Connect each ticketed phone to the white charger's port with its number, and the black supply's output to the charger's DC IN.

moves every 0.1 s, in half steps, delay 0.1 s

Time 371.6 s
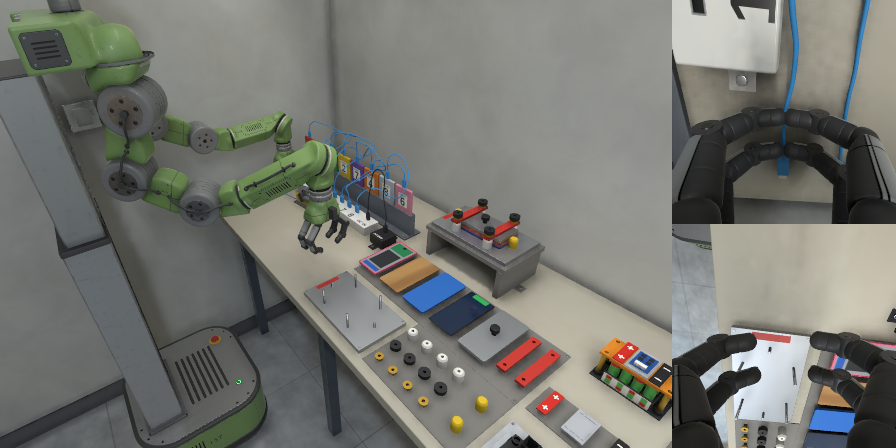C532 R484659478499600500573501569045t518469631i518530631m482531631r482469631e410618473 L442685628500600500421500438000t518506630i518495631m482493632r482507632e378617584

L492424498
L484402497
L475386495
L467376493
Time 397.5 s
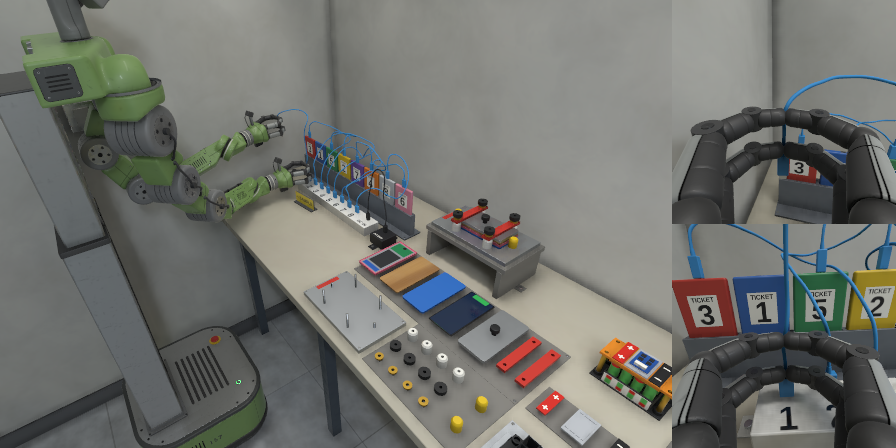C532 R465666617584495554554502416000t519494631i518507631m482509632r482494632e397643512 L440624638571489570570500429000t518506630i518495631m482493632r482507632e332645553

hold
hold
hold
hold
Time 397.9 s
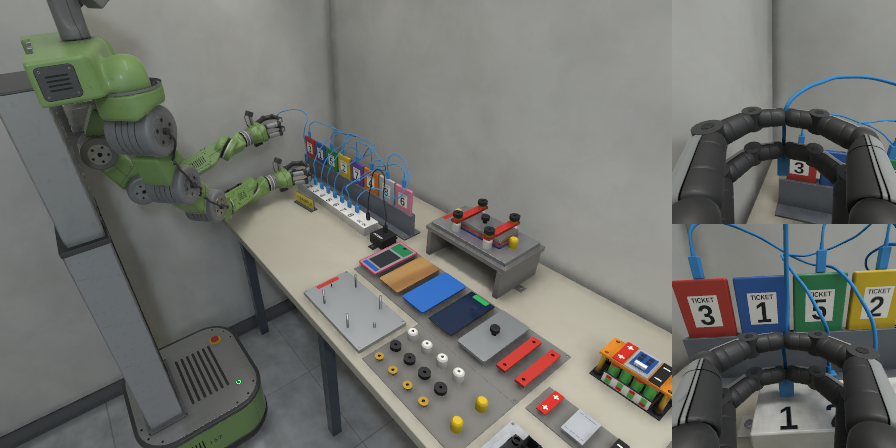C532 R465666617584495554554502416000t519494631i518507631m482508632r482494632e397643512 L440624637571489570570500429000t518506630i518495631m482493632r482507632e332645553

Rt500508494i500487491
Rt500504496i500492494m500491493r500508493
R500498498t500496499i500502498m500500497r500498497
Rt500492500i500508500m500506499r500492499
R498500498t500492500i500509500m500507499r500491500
Ri500508501m500508501
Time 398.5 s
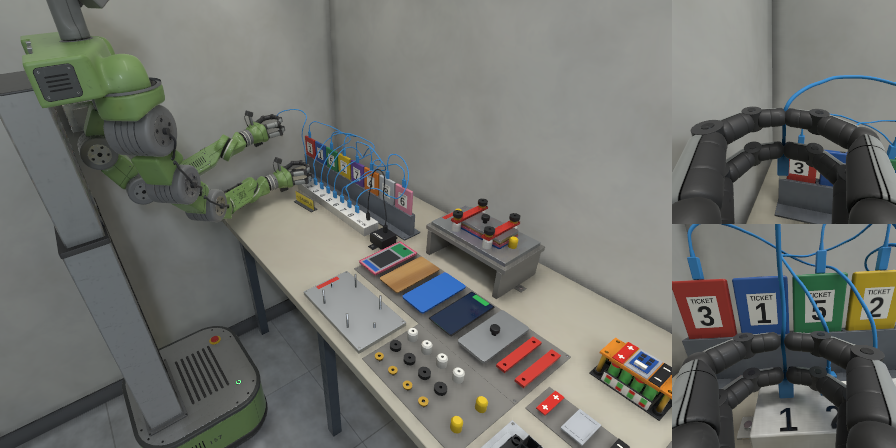C532 R465666617584495554554502416006t519488630i518510630m482511630r482490630e397643512 L440624637571488570570500429000t518506630i518495631m482493632r482507632e332645553

Ri500503500m500504500r500497500
Rm500501500
hold
Rm500499500
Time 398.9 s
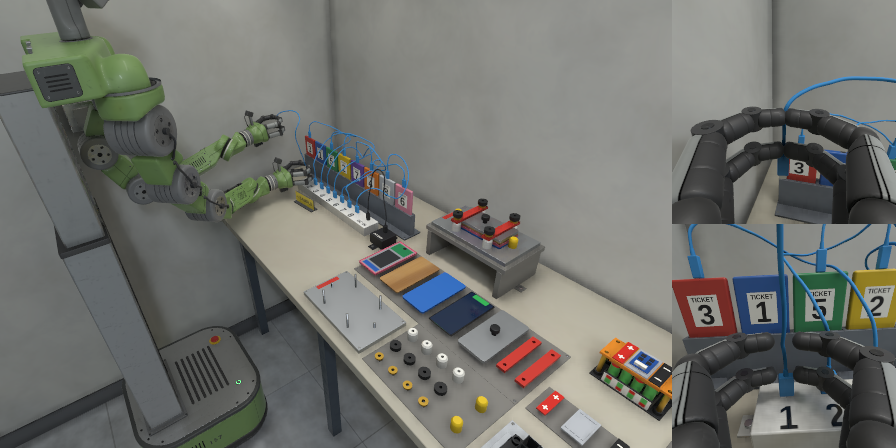C532 R465666617584495554554502416015t519485630i518515631m482516631r482485630e397643512 L440624637571488570570500429000t518506630i518495631m482493632r482507632e332645553

R499498496
R495500493
R490500490
R479498483
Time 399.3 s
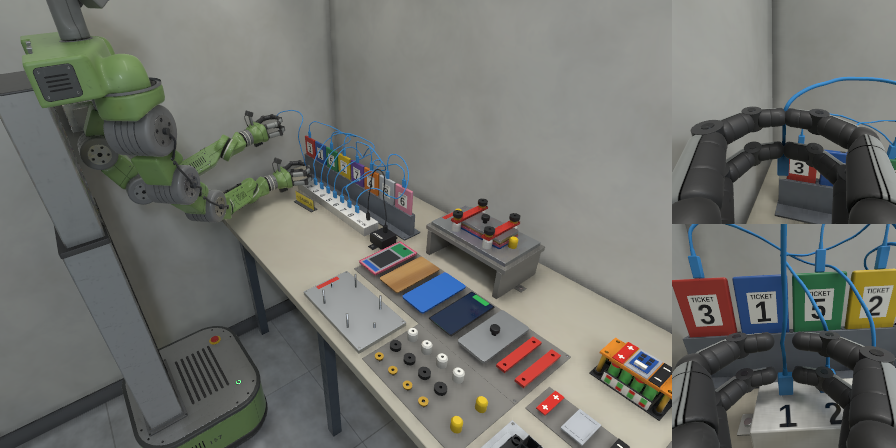C532 R464666617584495554554502416015t519484630i518515631m482515630r482485630e397643512 L440624637571488570570500429000t518506630i518495631m482493632r482507632e332645553

R471494472 L507500497
R471488449498500502500 L526500495502502500500
R484478427495500505500 L551500492502506498500
R504472407494500509500 L580498488502508498500
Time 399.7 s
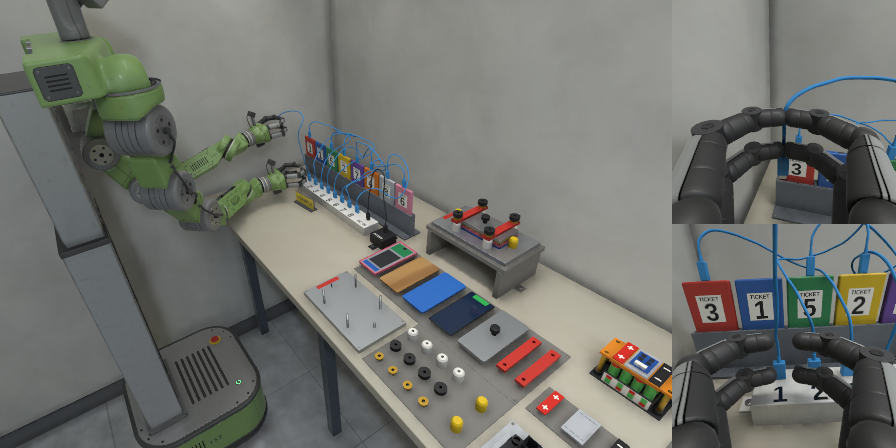C532 R459665610584497554554502416015t519484630i518515631m482515630r482485630e394646504 L443624637571488569570501428000t518506630i518495631m482493632r482507632e333645553

R519466394494500511500 L603502486502510498500
R528464393494500511500 L615504486502510498500
R528464404494502509500 L613508486500512498500
R521474427494502507500 L594510488500514500500
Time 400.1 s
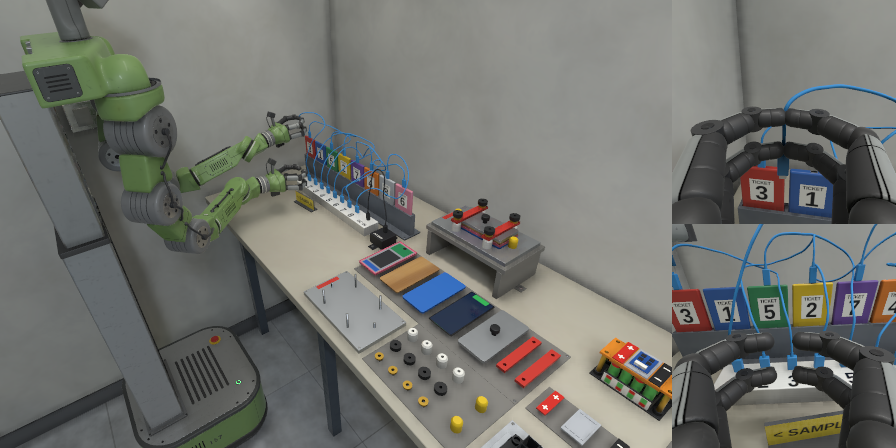C532 R463658589584507555555502416015t519484630i518515631m482515630r482485630e391649483 L464625635575486564565501424000t518506630i518495631m482493632r482507632e347646560

R512482451 L569514491497516504500
R503490476 L538516495497514505500
R500494492 L515512497497510505500
L502508498
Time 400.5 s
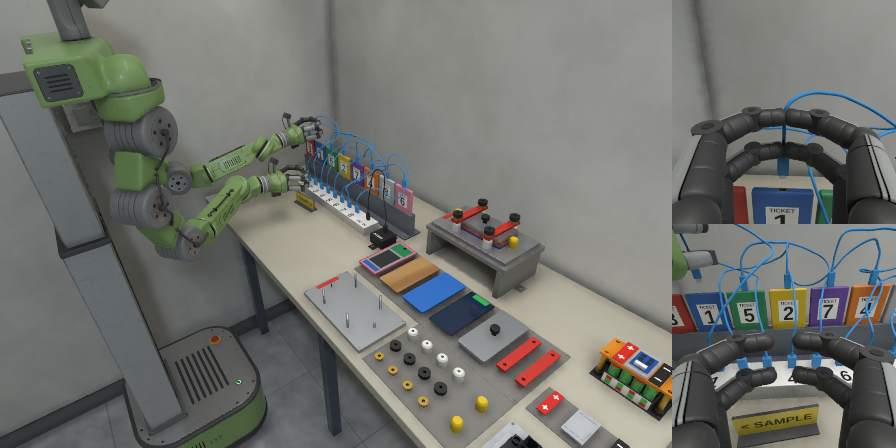C532 R465655580584510554554502416015t519484630i518515631m482515630r482485630e389648473 L477628633581488557558501418000t518506630i518495631m482493632r482507632e357644565

hold
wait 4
L498498500
hold
L498498500
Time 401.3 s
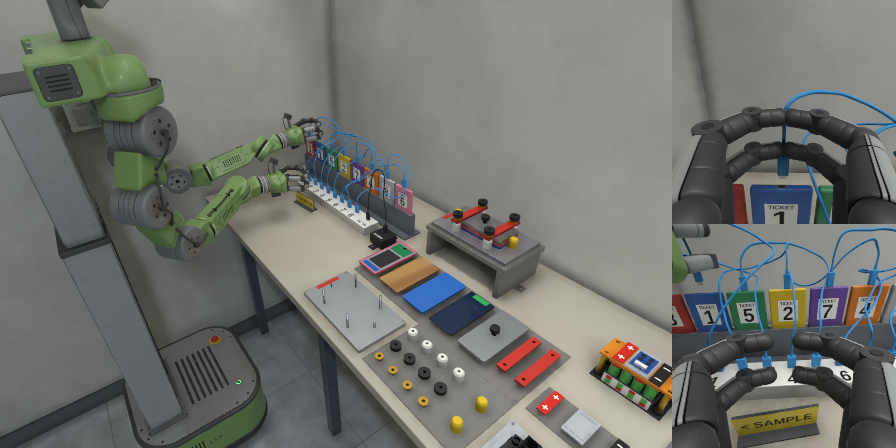C532 R465655580584510554554501416015t519484630i518515631m482515630r482485630e389648473 L478628633582489556557501418000t518506630i518495631m482493632r482507632e357642565

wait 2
L498502500500502498500
L498506500
L498508502
L498510502
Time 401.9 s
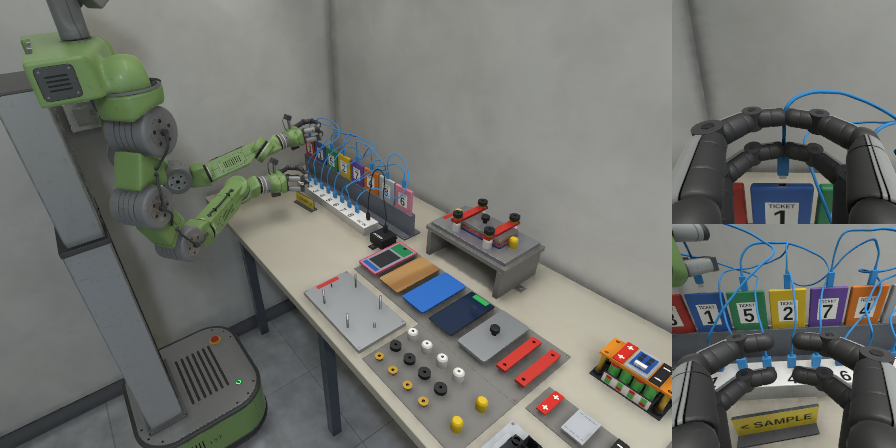C532 R466655580584510554554501416015t519484630i518515631m482515630r482485630e389648473 L478629634583488555556501417000t518506630i518495631m482493632r482507632e357643565

L498512500
L500510500498500498500
L500508498
L498506498500500500500
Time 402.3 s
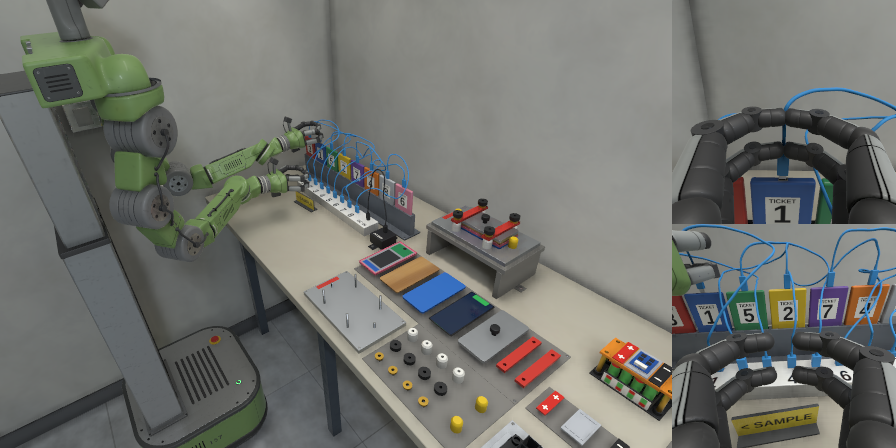C532 R465655580584510554554501416015t519484630i518515631m482515630r482485630e389648473 L478632634582488555556500417000t518506630i518495631m482493632r482507632e357645565

L498506498
L498504500
R498500500500500502500
hold
